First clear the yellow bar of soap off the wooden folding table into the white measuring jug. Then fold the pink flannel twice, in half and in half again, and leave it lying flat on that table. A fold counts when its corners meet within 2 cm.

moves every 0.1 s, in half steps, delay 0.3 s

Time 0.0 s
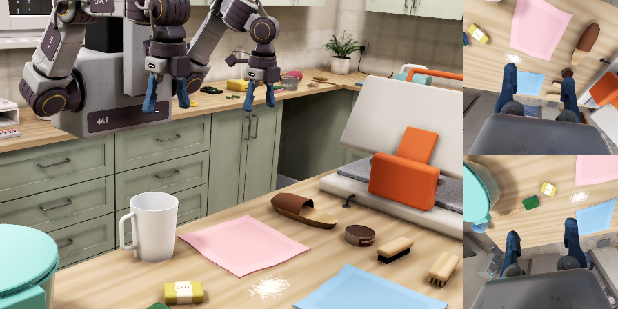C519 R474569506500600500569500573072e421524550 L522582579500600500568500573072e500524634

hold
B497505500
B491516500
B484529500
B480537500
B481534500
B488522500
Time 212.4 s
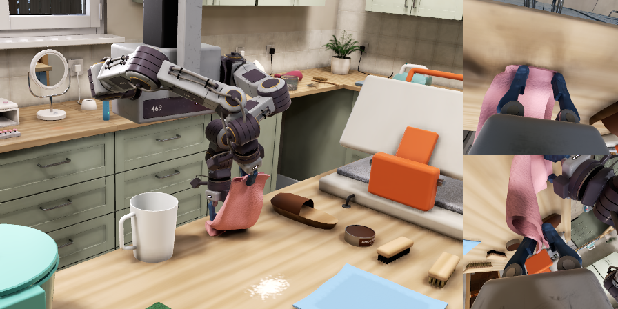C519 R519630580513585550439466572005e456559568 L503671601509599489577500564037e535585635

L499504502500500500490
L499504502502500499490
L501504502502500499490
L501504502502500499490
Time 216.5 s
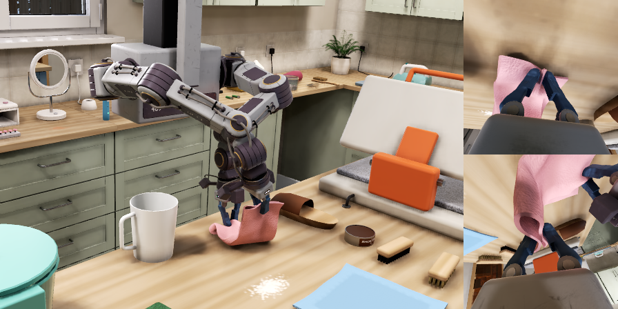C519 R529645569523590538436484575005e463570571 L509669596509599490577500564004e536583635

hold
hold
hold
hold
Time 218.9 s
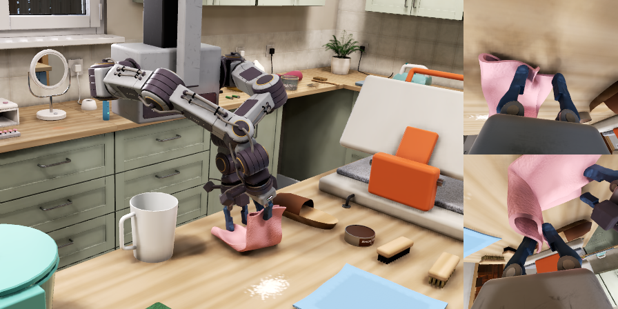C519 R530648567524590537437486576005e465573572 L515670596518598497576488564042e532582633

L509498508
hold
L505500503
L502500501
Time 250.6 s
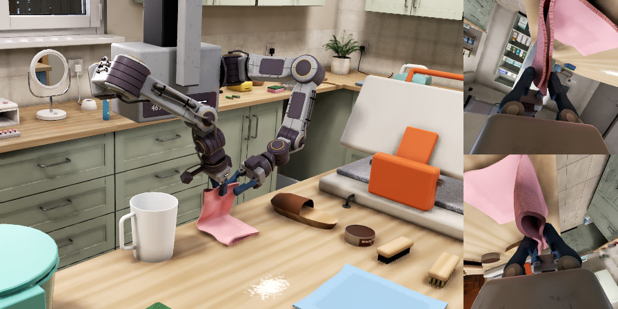C519 R501647601518589542429482568005e445564561 L508647606429543444568519429016e562571661

L499500502500500500493
L498500501
hold
hold
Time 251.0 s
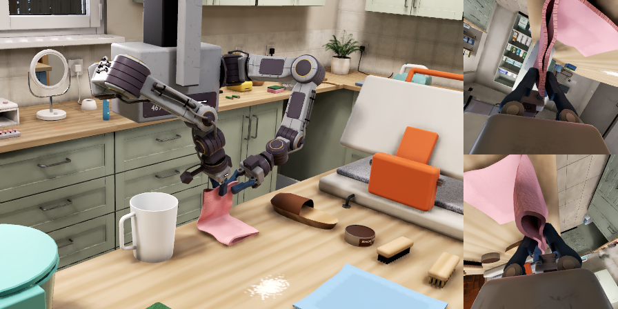C519 R501647601518589542429482568005e445564561 L507647606429543444568519429007e562571661

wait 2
L500500500500500500490
R506502494503500503500 L506502494505500503500
R516508485510500512500 L516508485517498507500
R525514473516500518500 L525512473529498512500
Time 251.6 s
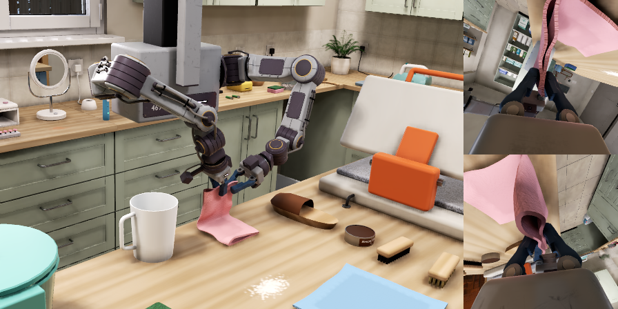C519 R501647601518589542429482568005e445564561 L507647606429543444568519429005e562571661

R530518468520500523500 L532516467536498516500
R532520467522502523500 L532518467540496515500
R530524468521502521500 L532522467542496514500
R529526470518502519500 L530524468542494514500
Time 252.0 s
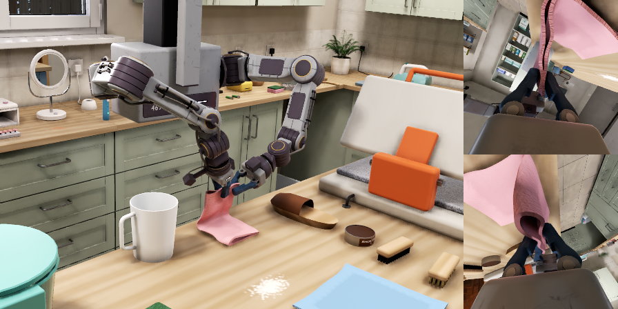C519 R503648599513588545430476567005e448565562 L509648604428545446568526431004e561571661

R527530471518500518500 L529528470543494512500
R525530473515500516500 L525528472545492509500
R524532476515500514500 L523530474545490509500
R521532479512500513500 L518530478544490507500
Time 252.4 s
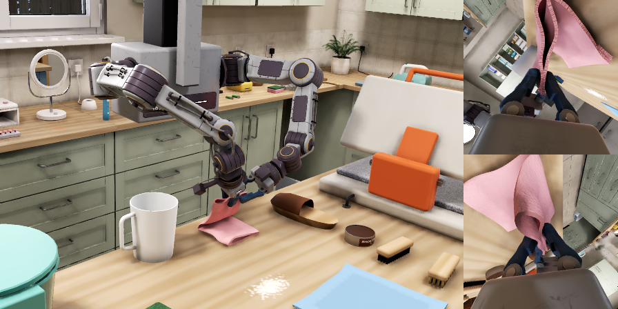C519 R509652594502583556435458563005e458572567 L514652598425550457565549442004e559575657

R518534482512500513500 L517530480544488506500
R514534485510500512500 L514530485545488503500
R513534488509500510500 L512532486545486503500
R511536488507500508500 L509532489544486501500
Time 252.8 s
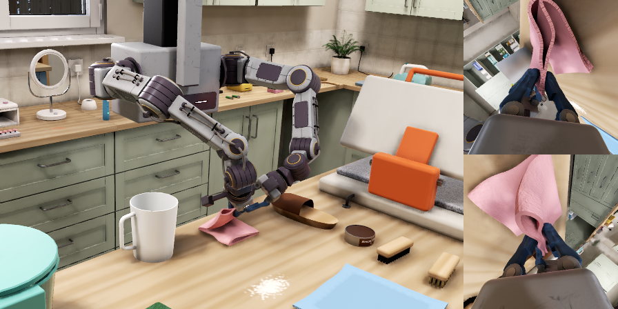C519 R512657590496578563438449560005e464578571 L518656595424555465565563457004e558579654

R510536491507500508500 L507532489544486501500
R508530493506500506500 L506526492536488502500
L505518494523492501500
hold
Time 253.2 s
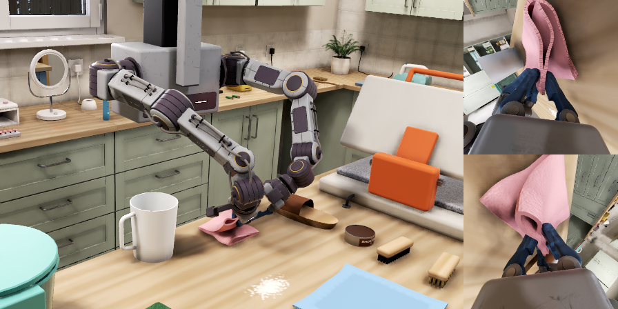C519 R514662588491574567442442556005e470587578 L520661592425560475565573479004e555583651

hold
hold
hold
hold
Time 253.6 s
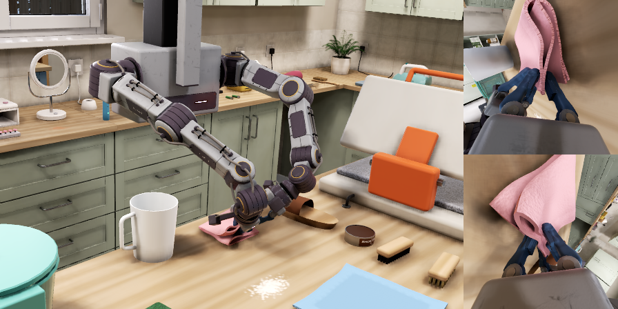C519 R515666587489572569443439555005e472596584 L521664591425564481566575494004e553586649

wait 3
R500498500500500500510
R500498500500500500508
R500496500
R500496500500500500512
R500496500
R499494498500500500508
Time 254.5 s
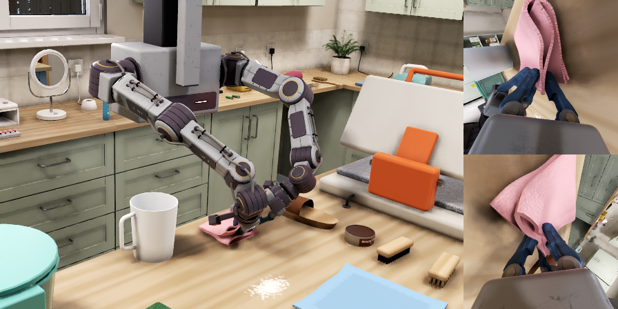C519 R515666587489572569443439555011e472596583 L521664591425564481566575494004e553586649

R500488494
R502480485499500498500
R502470479496500495500 L500500500505498503500
R500462473493502492500 L500502500508496506500
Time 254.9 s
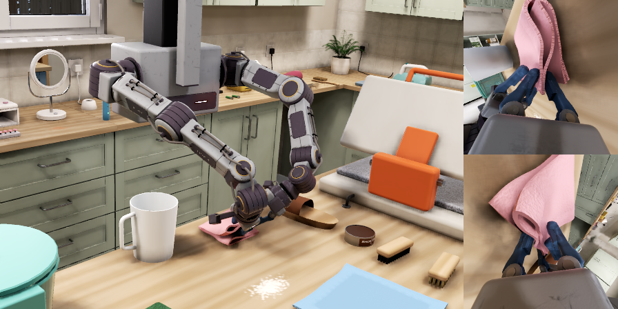C519 R515665587489572569443439555021e472595583 L521664591425564481566575494004e553586649

R495454476488502487500 L500504500511492509500
R488446483482504482500 L502504499514488512500
R481436491475504478500e436398427 L500506500517484516500
R476428497471506473525e411402427 L502506499522482518500
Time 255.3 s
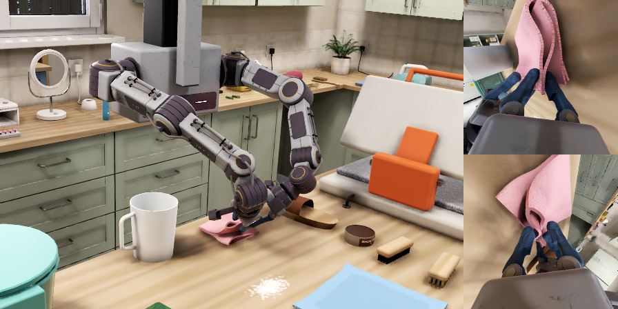C519 R516661583492574567442442557021e471591580 L521665591425563481564576497004e552587649

R475422501468506470500e397412431 L500506500525480522500
R479420500465508469540e395422442 L502506499526480523500
R484418503465510469540 L502508499526480523500
R488422502468510470540 L502508501525480522500
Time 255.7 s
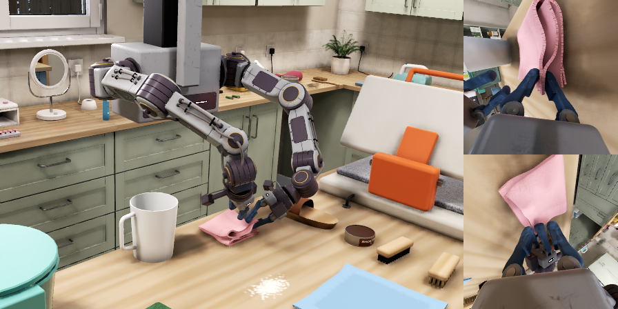C519 R512649582505583555437460567021e458572567 L521665591420557481556582512004e553592650

R492442502479508479537 L502506499517486516500
R494468502488504489500
L500502500504496505500
hold
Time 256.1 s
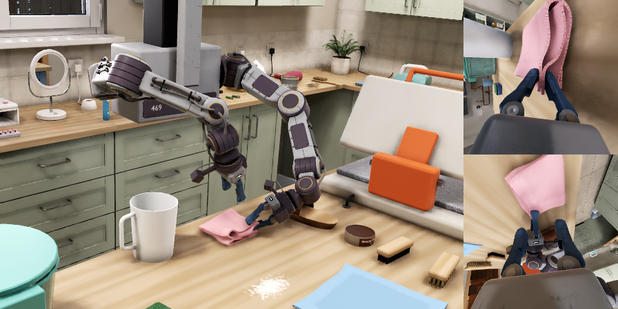C519 R510638582521589540436482575048e446563562 L521666591416551480545585527004e552597652

hold
hold
hold
hold
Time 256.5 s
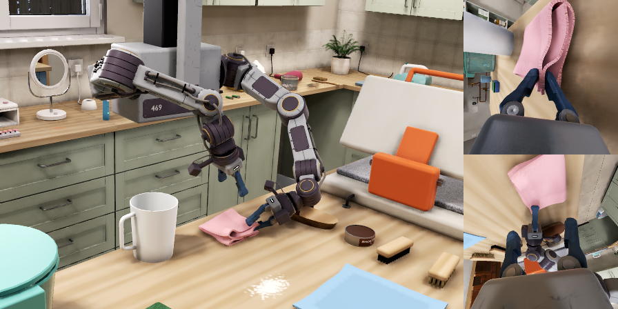C519 R510636582524590536436486576072e442560561 L521667591415549479542586531004e552599652

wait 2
L501498498
L503498495
L505500494
L505500494
hold
L503500497
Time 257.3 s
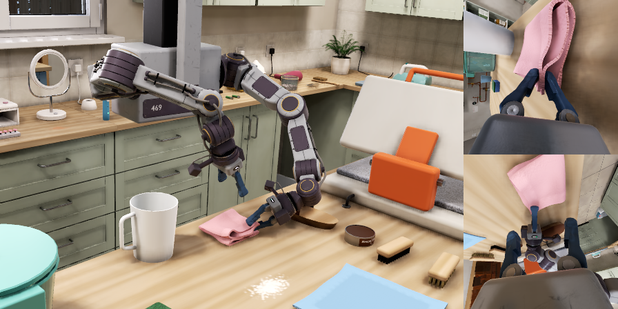C519 R510636582524590536436486576072e442560561 L522667591415549479542586531004e552599652

hold
hold
hold
L502498499500500500510
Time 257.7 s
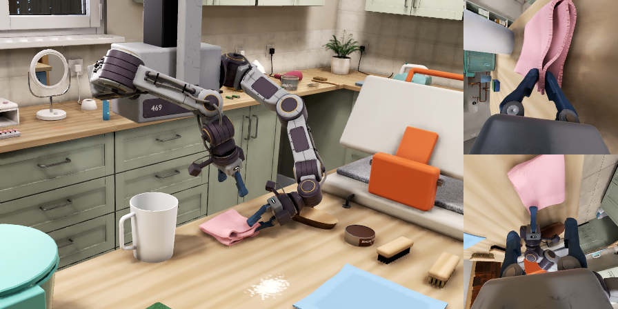C519 R510636582524590536436486576072e442560561 L522667590415549479542586531004e551600652

L502498501
L503496503
L503496503500500500512
L506496505
L508496506
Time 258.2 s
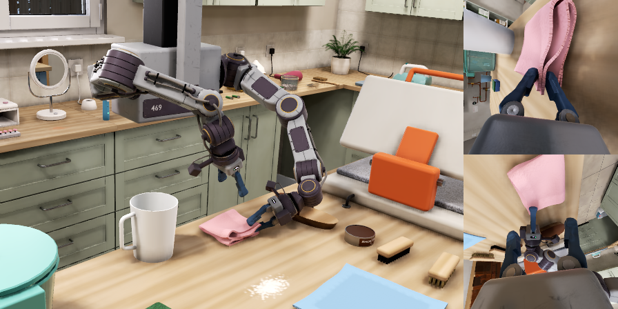C519 R510636582524590536436486576072e442560561 L522666590415549479542586531014e551600652

L517496514
L523496520500500500504
L532494528
L537492533500500500526
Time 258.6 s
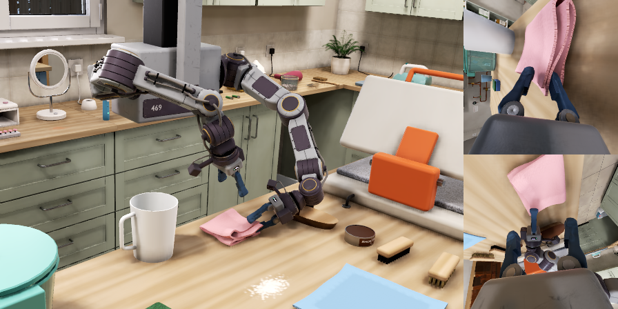C519 R510636582524590536436486576072e442560561 L523666591415549479542586531021e552599652

L542482535
L542472533
L530476524
L515484514
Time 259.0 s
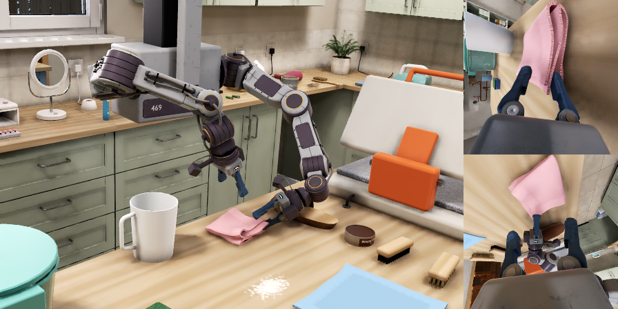C519 R510636582524590536436486576072e442560561 L528665595415549479542586530032e555597655

L504494505
hold
hold
L501496502
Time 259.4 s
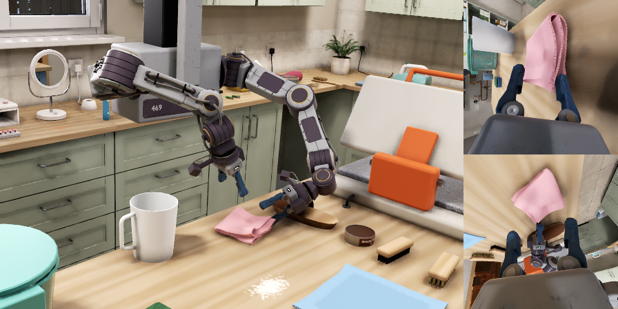C519 R510636582524590537436486576072e442560561 L533661599415549479542586531050e558594659

L501494502
L502492508
L502492514
L504492520
L505490524
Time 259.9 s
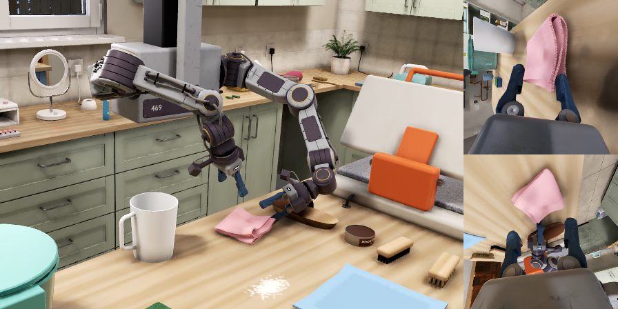C519 R510636582524590536436486576072e442560561 L533661599415549479542586530050e559593659

L508488527
L506484527
L504486520
hold
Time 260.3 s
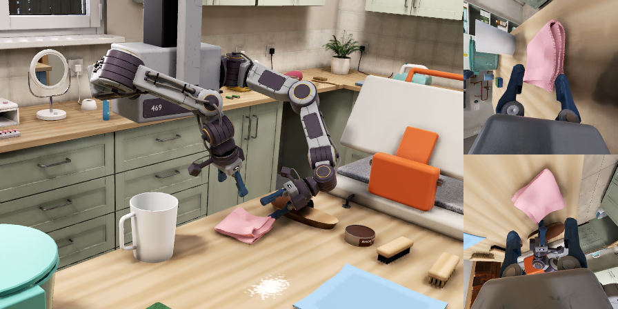C519 R510636582524590536436486576072e442560561 L534659602415549479542586531050e561589662

hold
hold
hold
L521498485
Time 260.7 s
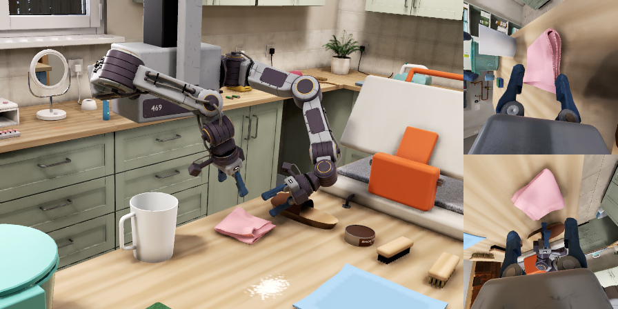C519 R510636582524590536436486576072e442560561 L534657605415549479542586530050e563587664

L539496469
L554496456
L556494456
L539496469
L522498483
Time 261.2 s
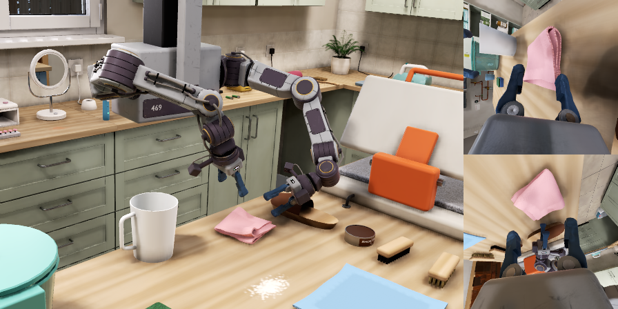C519 R510636582524590536436486576072e442560561 L537657604415549479542586530050e562589663

hold
hold
hold
hold
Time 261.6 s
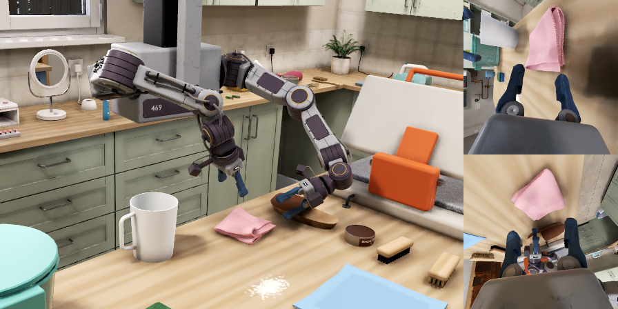C519 R510636582524590536436486576072e442560561 L544656598415549479542586530050e558595658

L499464509500500500507
L497428518500500500514
L497398526
L497388530500500500522
R500500500 L495386531
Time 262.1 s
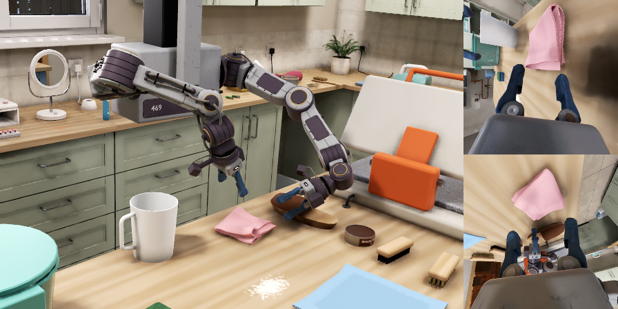C519 R509636582524590536436486576072e442560561 L544656598415549479542586530050e558594658

L495390531
L496420522
L496454514
hold
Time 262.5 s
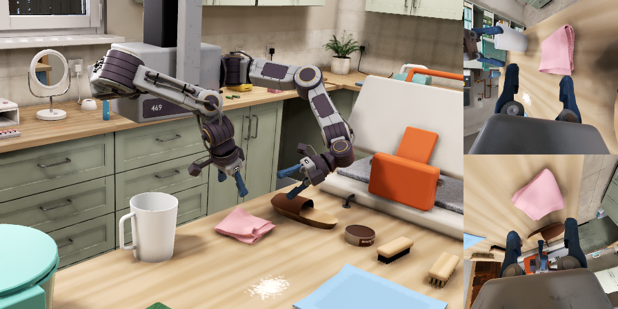C519 R510636582524590537436486576072e442560561 L543637603416549478542585530072e565574668

hold
hold
hold
hold
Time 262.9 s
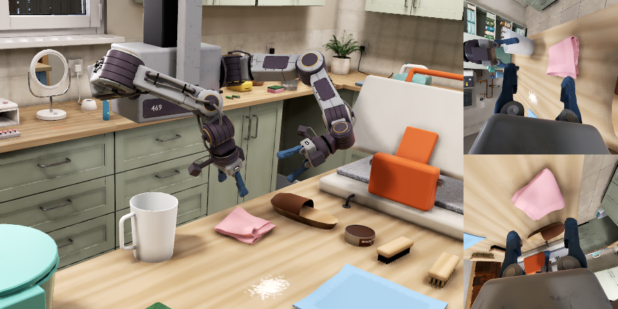C519 R510636582524590537436486576072e442560561 L543629605416549479542586531072e566569671

hold
hold
hold
hold
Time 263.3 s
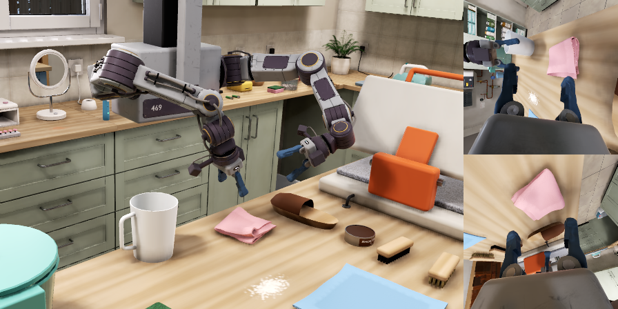C519 R510636582524590536436486576072e442560561 L543629605415549479542586530072e566570671

hold
hold
hold
hold
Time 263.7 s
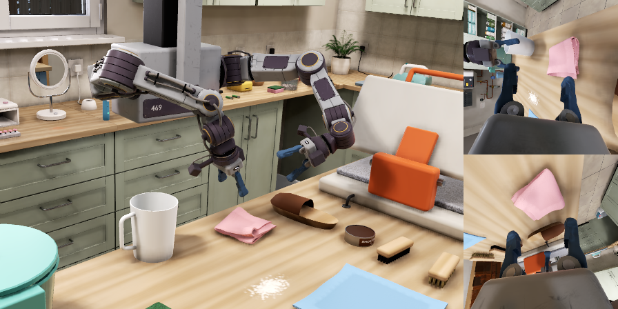C519 R510636582524590536436486576072e442560561 L543629605415549479542586530072e566570671

done
